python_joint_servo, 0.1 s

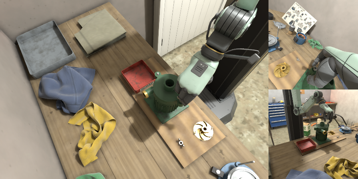R joints -26 -2 131 -6 -92 8, 476 191 192, 0 0 -100, 96 28 0, 22, tips 20 28 149, 20 85 150, 8 52 90, -13 48 79. Torso joints 771. Camera 740 350 756, -16 -45 -88, -87 48 -8
arm.servo_j([-0.458, -0.032, 2.282, -0.110, -1.610, 0.138])
arm.gripper.move(0.022)
arm.move_thumb(0.020, 0.028, 0.149)
arm.move_index(0.020, 0.085, 0.150)
arm.move_middle(0.008, 0.052, 0.090)
arm.move_ring(-0.013, 0.048, 0.079)
torso.move(0.771)

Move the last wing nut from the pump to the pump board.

arm.servo_j([-0.434, -0.028, 2.276, -0.082, -1.597, 0.098])
arm.gripper.move(0.019)
arm.move_thumb(0.020, 0.031, 0.149)
arm.move_index(0.021, 0.081, 0.150)
arm.move_middle(0.008, 0.052, 0.089)
arm.move_ring(-0.013, 0.049, 0.079)
